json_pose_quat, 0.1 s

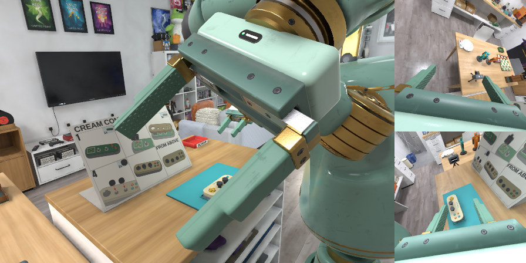R 427 -65 1052, 29 79 -54, 93 -38 -4, 60. L 216 597 1245, 54 54 -64, 83 -45 32, 110. Base. Camera 112 721 1317, 47 -83 -29, -88 -48 -4
{"right": {"position": [0.427, -0.065, 1.052], "rotation": [0.282, -0.735, -0.482, -0.384], "gripper": 0.060}, "left": {"position": [0.216, 0.597, 1.245], "rotation": [0.074, -0.743, -0.520, -0.416], "gripper": 0.110}, "base": [0.000, 0.000, 0.000]}

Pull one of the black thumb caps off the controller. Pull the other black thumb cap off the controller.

{"right": {"position": [0.416, -0.038, 1.016], "rotation": [0.258, -0.736, -0.526, -0.340], "gripper": 0.027}, "left": {"position": [0.190, 0.582, 1.263], "rotation": [0.129, -0.734, -0.555, -0.368], "gripper": 0.102}}
